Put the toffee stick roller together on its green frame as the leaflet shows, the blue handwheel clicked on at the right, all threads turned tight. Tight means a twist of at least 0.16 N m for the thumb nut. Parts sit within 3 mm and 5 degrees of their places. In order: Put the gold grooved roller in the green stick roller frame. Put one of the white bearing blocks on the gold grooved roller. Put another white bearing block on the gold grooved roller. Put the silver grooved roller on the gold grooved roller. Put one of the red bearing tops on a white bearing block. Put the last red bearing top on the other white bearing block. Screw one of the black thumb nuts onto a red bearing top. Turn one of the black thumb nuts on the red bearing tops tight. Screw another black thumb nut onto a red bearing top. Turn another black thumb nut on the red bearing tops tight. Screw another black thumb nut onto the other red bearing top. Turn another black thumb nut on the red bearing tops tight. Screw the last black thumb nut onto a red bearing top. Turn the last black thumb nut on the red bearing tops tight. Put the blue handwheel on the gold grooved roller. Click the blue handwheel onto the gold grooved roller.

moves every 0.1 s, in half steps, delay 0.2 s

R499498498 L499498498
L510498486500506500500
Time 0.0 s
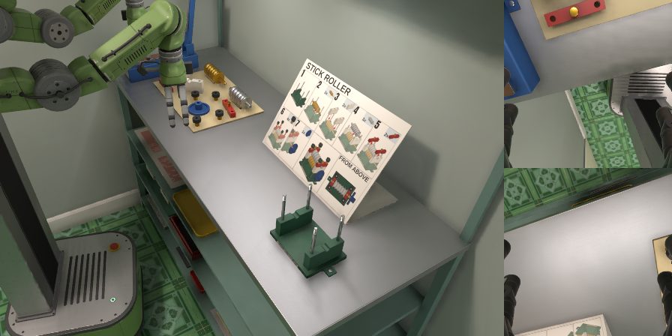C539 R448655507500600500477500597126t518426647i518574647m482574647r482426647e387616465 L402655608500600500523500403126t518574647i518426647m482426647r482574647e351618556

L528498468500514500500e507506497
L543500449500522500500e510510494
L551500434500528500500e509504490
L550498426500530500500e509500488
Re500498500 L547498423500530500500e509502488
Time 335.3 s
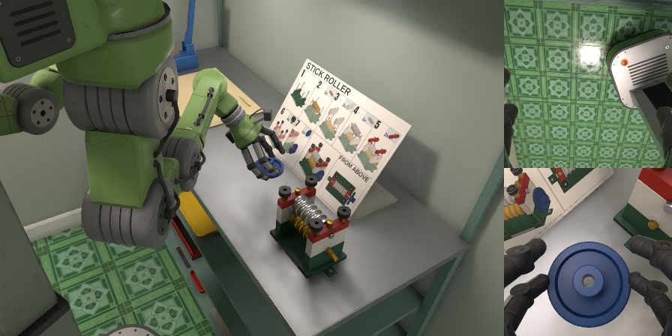C539 R515669464563576486478500402070t518457646i518543646m482544646r482456646e463617397 L414650503500600500554500416126t518574647i518426647m482426647r482574647e383614437

hold
R499470496
R501438496
R504412491501502502500e502476499
R511404480501504504500e505486495
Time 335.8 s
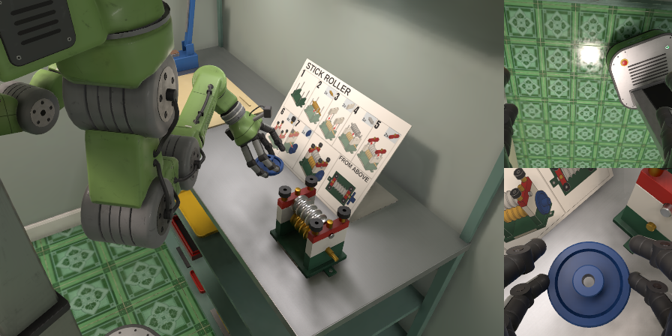C539 R515665464563576486478500402070t518457646i518543646m482544646r482456646e463616397 L414650503500600500554500416126t518574647i518426647m482426647r482574647e383614437

R526422453500504508500e509504478 Le501498502
R543448424502506511500e510518459 Le500496500
R553474406503508513500e510524451
R555490398503510515500e509528453 Le500500502
R555498398504512519500e510518459
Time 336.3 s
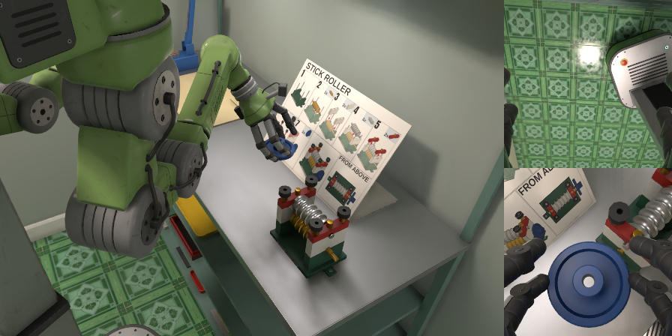C539 R521646452557581486475501403070t518457646i518543646m482544646r482456646e465615391 L414650503500600500554500416126t518574647i518426647m482426647r482574647e383613437

R557498398505514522500e510508467
R557498398507514524500e514504475
R557498398508516527500e519494482
R557498398512518529500e525488490
R557498398513520532500e538486495
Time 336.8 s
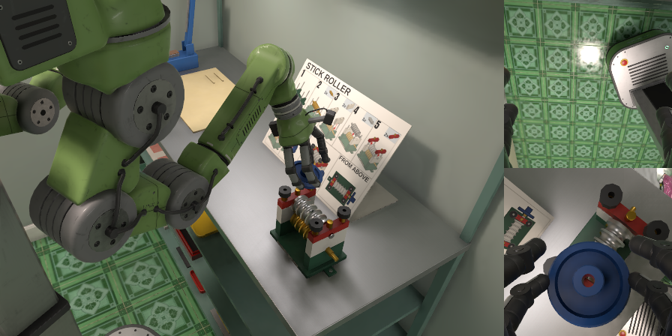C539 R536646426538592487465501406070t518457646i518543646m482544646r482456646e467619380 L414650503500600500554500416126t518574647i518426647m482426647r482574647e383614437

R557498396514520534500
R557498398518522537500
R556508400522524538500
R553522406526524539500
R537556431530526540500
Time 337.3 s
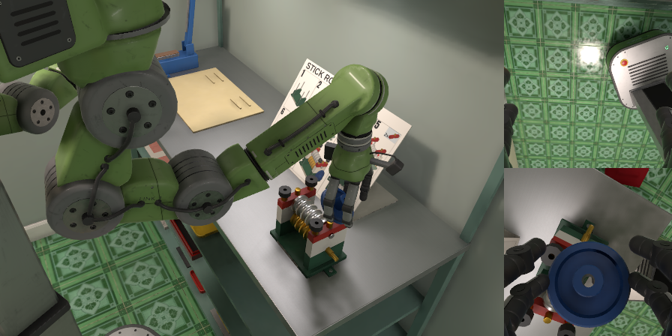C539 R550646399504600498447500415070t518457646i518543646m482544646r482456646e478613377 L414650503500600500554500416126t518574647i518426647m482426647r482574647e383614437

R520590459533528541500e563514470
R506608483538530540500e554538470 Le500498500
R499612498542532541500
R493614503544532539500
R491608502547532536500
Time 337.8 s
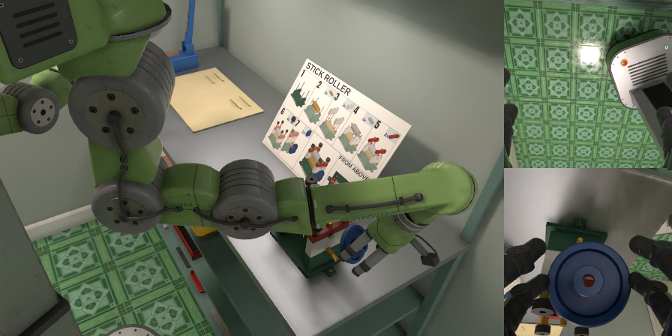C539 R557666387470590532427500431070t518457646i518543646m482544646r482456646e497612369 L414650503500600500554500416126t518574647i518426647m482426647r482574647e383613437

R491590502537526525500
R493568503525518514500
R493538504511510505500
hold
hold
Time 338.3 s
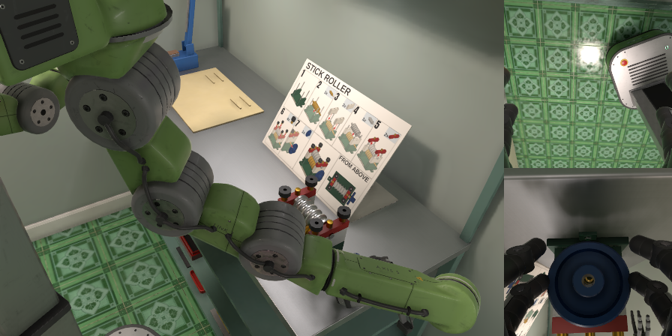C539 R556689388460563566414499449070t518457646i518543646m482544646r482456646e508625360 L414650503500600500554500416126t518574647i518426647m482426647r482574647e383613437

hold
hold
R498500500
R498500500
R498500501
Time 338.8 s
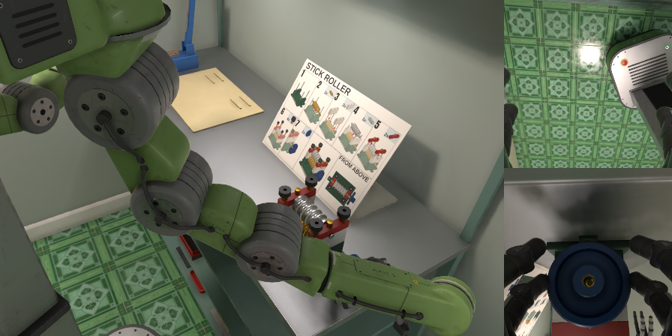C539 R555690389461564566414500449070t518457646i518543646m482544646r482456646e507626360 L414650503500600500554500416126t518574647i518426647m482426647r482574647e383613437

hold
hold
hold
hold
R489498512
R480496522502502500500
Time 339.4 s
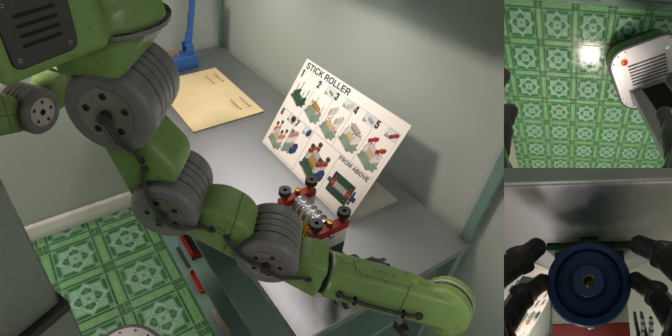C539 R555690389461564566414500449070t518457646i518543646m482544646r482456646e507627360 L414650503500600500554500416126t518574647i518426647m482426647r482574647e383613437

R480496524
R485496519
R488498518
R486498517
R486498517
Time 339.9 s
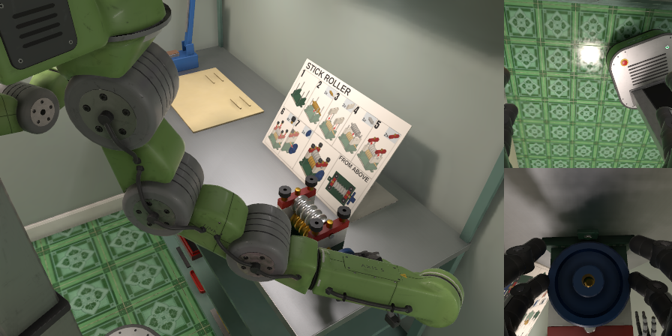C539 R552690394461564567413500450070t518457646i518543646m482544646r482456646e503629362 L414650503500600500554500416126t518574647i518426647m482426647r482574647e383613437

R488498518
R491498510
hold
hold
Rt500489500i500511500m500514500r500486500
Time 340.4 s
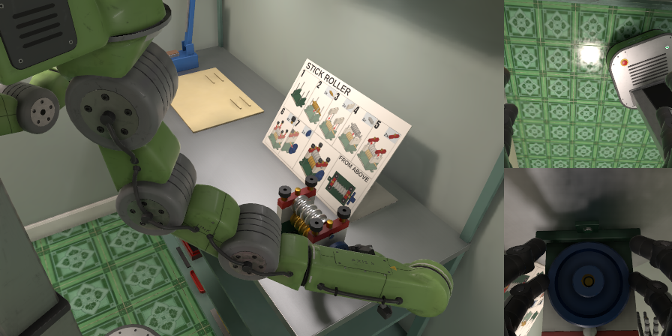C539 R550690398461564567413500450070t518457646i518543646m482544646r482456646e500631364 L414650503500600500554500416126t518574647i518426647m482426647r482574647e383613437

Rm500519498r500481498
Rm500521497r500479497
Ri500504500m500513498r500486498
Rm500499500r500501500
Rm500493502r500507502
Rm500492502r500509502
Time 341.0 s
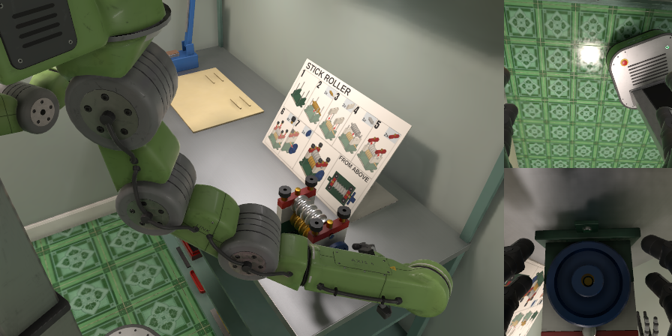C539 R550690398461563567413500450090t518447646i518553646m482561645r482439645e500631364 L414650503500600500554500416126t518574647i518426647m482426647r482574647e383613437

Rm500494501
hold
hold
hold
hold
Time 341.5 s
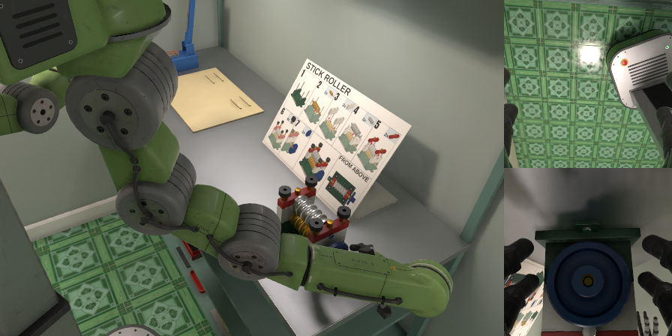C539 R550690398461563567413500450092t518446646i518554646m482554646r482445647e500631364 L414650503500600500554500416126t518574647i518426647m482426647r482574647e383613437

R498496500
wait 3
R502498490t500503500i500494500m500494500r500505500
R507498481499500498500t500509500i500488500m500488500r500511500
R506498485t500509500i500487500m500487500r500512500
Rt500508500i500488500m500487500r500512500
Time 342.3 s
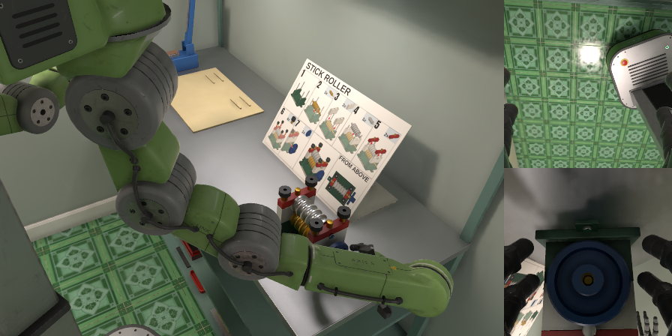C539 R550689397461563567413500450091t518447646i518553646m482553646r482446647e500631364 L414650503500600500554500416126t518574647i518426647m482426647r482574647e383613437

Rt500506500i500488500m500488500r500512500
Rt500505500i500488500m500488500r500512500
Rt500506500i500488500m500492500r500512500
Rt500509500i500488500m500501500r500498500
Rt500512500i500488500m500502500
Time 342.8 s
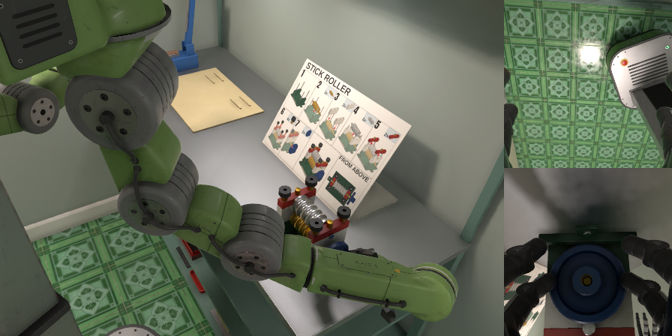C539 R551689396462564566413500450060t518459646i518535646m482536647r482463647e501630363 L414650503500600500554500416126t518574647i518426647m482426647r482574647e383613437

Rt500512500i500490500
Rt500512500i500495500r500496500
Rt500512500i500496500
Rt500507498i500487496m500484498r500516498
Rt500518492i500469485m500464489r500537489
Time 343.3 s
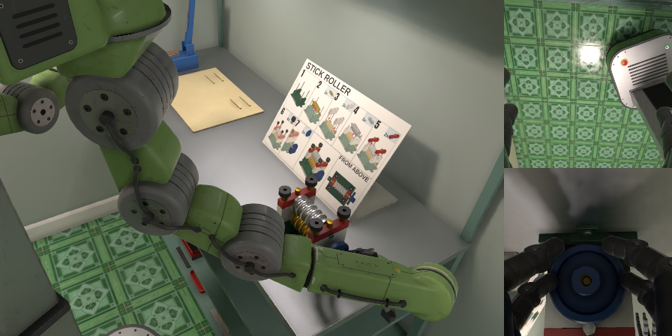C539 R551689396462564566413500450029t518474647i518519647m482537647r482463647e501630363 L414650503500600500554500416126t518574647i518426647m482426647r482574647e383613437

Rt500528484i500456471m500448476r500552476
Rt500527484i500463473m500446472r500543476
Rt500519489i500476483m500449474r500537480
Rt500512494i500485491m500456482r500529488
Rt500506497i500493496m500465488r500520494
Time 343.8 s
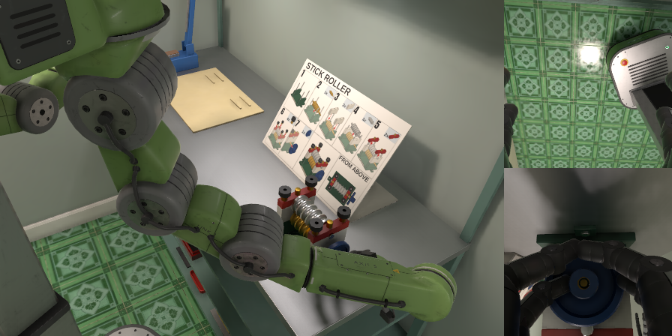C539 R551690396462564566414500450000t518489642i518498638m482534647r482479643e501630363 L414650503500600500554500416126t518574647i518426647m482426647r482574647e383613437

Rt500499500i500501501m500474493r500510498
Rt500492502i500510505m500485497r500500501
Rt500488503i500516506m500492498r500495502
R497496505i500514505
R493496513t500508497i500491495m500473492r500515495
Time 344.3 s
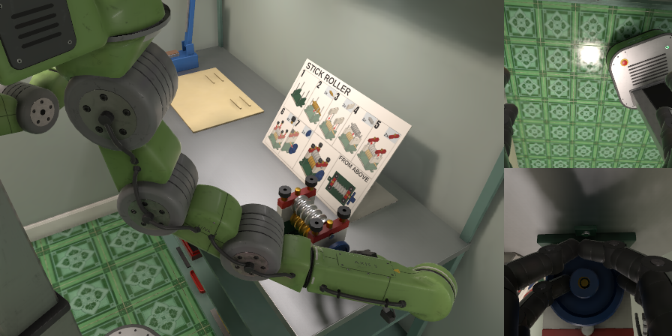C539 R551690395461564566414500450000t518486643i518501640m482535647r482478644e501630363 L414650503500600500554500416126t518574647i518426647m482426647r482574647e383613437

R492498515t500525489i500469480m500455481r500534484
R490498518t500532483i500461471m500445472r500543475
R489496520t500521488i500473480r500541477
R487496522t501514492i500482488m500452478r500533484
R487496522t501507496i500490494m500460485r500524491
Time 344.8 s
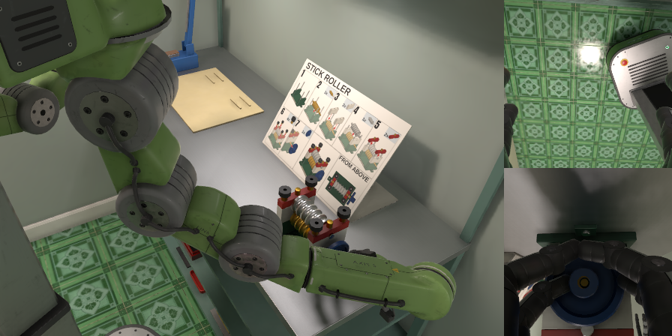C539 R550690396462564566414500450000t518489641i518499638m482535647r482479643e500631364 L414650502500600500554500416126t518574647i518426647m482426647r482574647e384613437

R486496523t500501499i500498499m500469490r500513497
Rt500494502i500507504m500479495r500503501
Rt500488504i500516507m500490498r500493504
Rt500489504i500516507m500491499r500492504
Rt500505498i500494497m500472493r500510499
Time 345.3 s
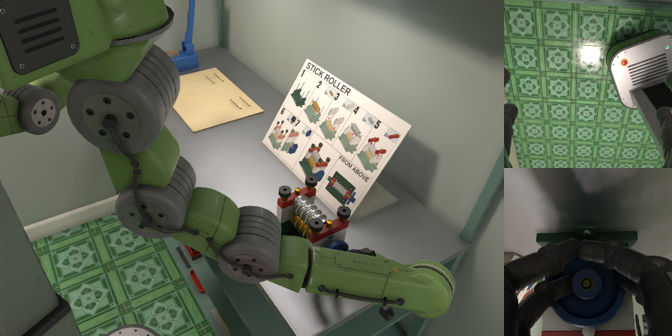C539 R550690397462565566414500449000t518487642i518500639m482535647r482481642e499631364 L414650502500600500554500416126t518574647i518426647m482426647r482574647e384613437

Rt500524488i500470480m500454481r500528489
Rt500531483i500461470m500445472r500537481
Rt500521488i500473479
R490496516t500514493i500482488m500450478r500531486
R494496509t500508496i500490494m500459484r500523492
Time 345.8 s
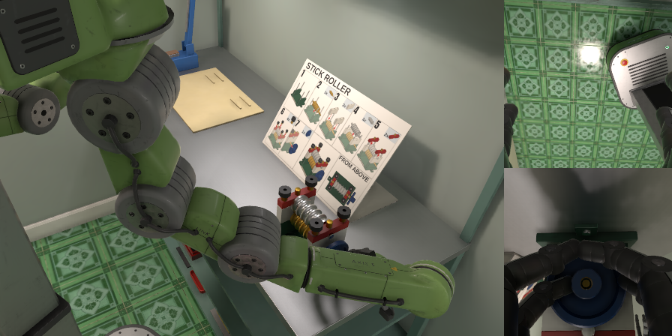C539 R550690397462565566414501449000t518489641i518498637m482535647r482481642e499631364 L414650502500600500554500416126t518574647i518426647m482426647r482574647e383613437

R498496501t500501499i500498499m500468490r500514497
R501496496t500494502i500507504m500478495r500505501
R503496495t500488504i500515507m500489498r500495503
R506496493t500488504i500516507m500492499r500494503
R506496491t500503499i500496498m500475494r500511497
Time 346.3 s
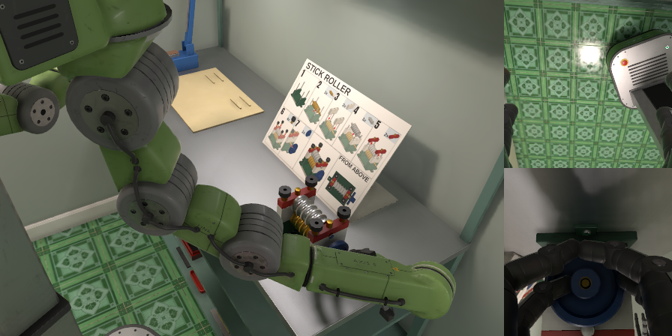C539 R550690396461564566414500449000t518487641i518500638m482535647r482480643e500630364 L413650503500600500554500416126t518574647i518426647m482426647r482574647e383613437

R507498489t500522490i500472482m500456482r500532485
Rt500532483i500462471m500451473r500542475
Rt500523487i500472478m500464479r500536478
Rt500515492i500482488m500471485r500530484
Rt500508496i500489494m500479491r500522490
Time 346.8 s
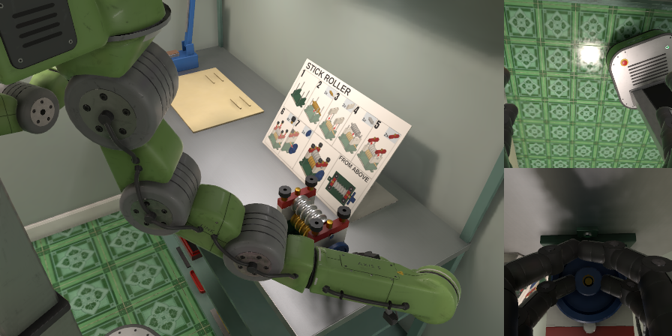C539 R552690394462564567413500450000t518489641i518498637m482517643r482483643e502630363 L414650503500600500554500416126t518574647i518426647m482426647r482574647e383613437

Rt500501499i500497499m500488496r500513495
Rt500495502i500506504m500498500r500504499
R499498498t500488504i500515507m500507502r500494502
Rt500488504i500516507m500509502r500492502
Rt500487503i500506504m500504500r500494500
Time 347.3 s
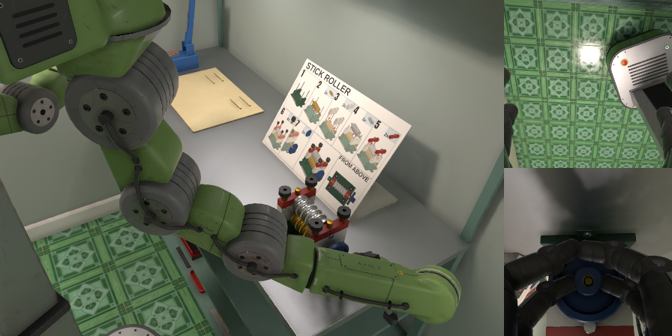C539 R552689394462564566413500450000t518487641i518500638m482517643r482482644e502630363 L414650503500600500554500416126t518574647i518426647m482426647r482574647e383613437

Rt500488502i500519503m500509500r500490500
Ri500517502m500507500r500492500
Rm500507502r500494502
Rt500499501i500510501
Rt500501500
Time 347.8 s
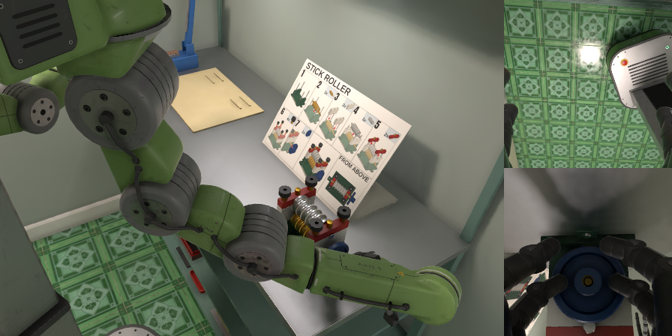C539 R552689394462564566413500450038t518468646i518522646m482528645r482471645e502630363 L414650503500600500554500416126t518574647i518426647m482426647r482574647e383613437

Ri500503500
hold
hold
Rt500501500i500499500
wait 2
R511496478498500500500t500495500i500505500m500505500r500495500
R523490456495500497500t500489500i500511500m500511500r500490500
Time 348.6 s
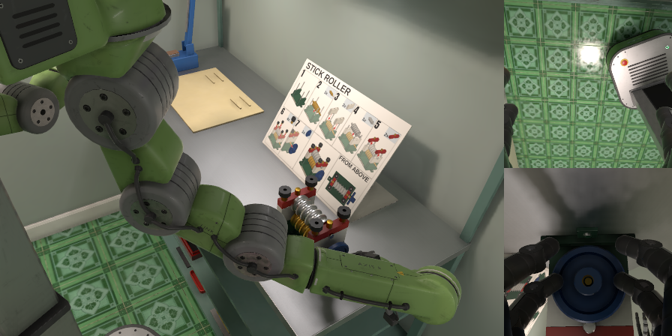C539 R552689394462564566413500450046t518469646i518531647m482531646r482468647e502630363 L414650503500600500554500416126t518574647i518426647m482426647r482574647e383613437

R529472445484500490500t500484500i500516500m500516500r500485500
R530450443473500483500t500483500i500518500m500518500r500482500
R526430453467498482500t500482500i500519500m500519500r500481500
R518418465467498482500t500482500i500519500m500519500r500481500
R515414471467500482500t500482500i500519500m500519500r500481500
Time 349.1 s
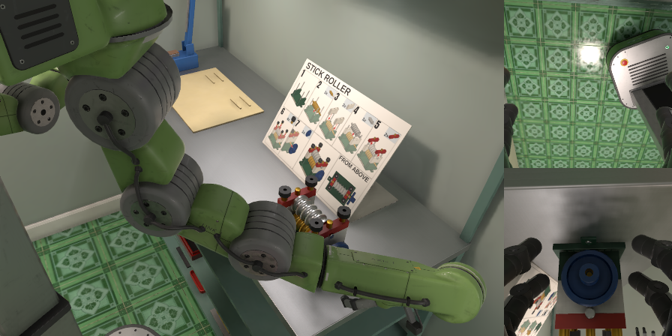C539 R559682382468576557413501450081t518451647i518548647m482548647r482452647e504625360 L414650503500600500554500416126t518574647i518426647m482426647r482574647e383613437

R515414473467500482500t500484500i500517500m500517500r500483500
R512424476473498485500i500511499r500489499
R509440480478498489500
R505466489
R501488496496500499500
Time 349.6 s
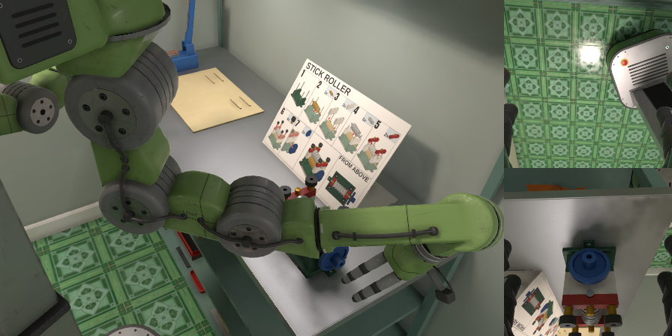C539 R564662374481593533413500450126t518426647i518573647m482574647r482427647e500615363 L414650503500600500554500416126t518574647i518426647m482426647r482574647e383613437

hold
R498498500
hold
hold
R496498499
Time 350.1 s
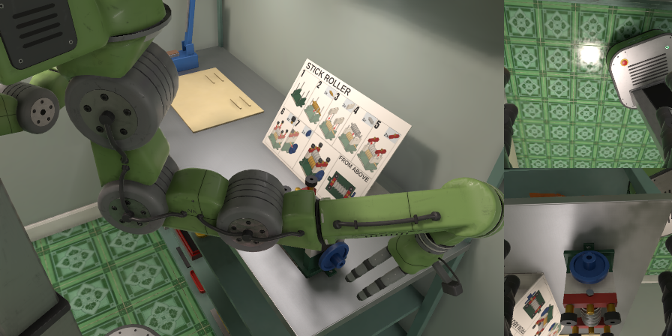C539 R565659373483594530414500450126t518426647i518574646m482574647r482426646e500612363 L414650503500600500554500416126t518574647i518426647m482426647r482574647e383613437

hold
hold
hold
hold
hold
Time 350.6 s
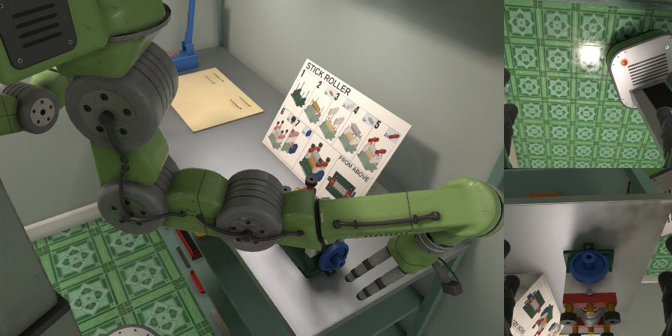C539 R565659373483594530414500450126t518426647i518574646m482574647r482426646e500612363 L414650503500600500554500416126t518574647i518426647m482426647r482574647e383613437

done
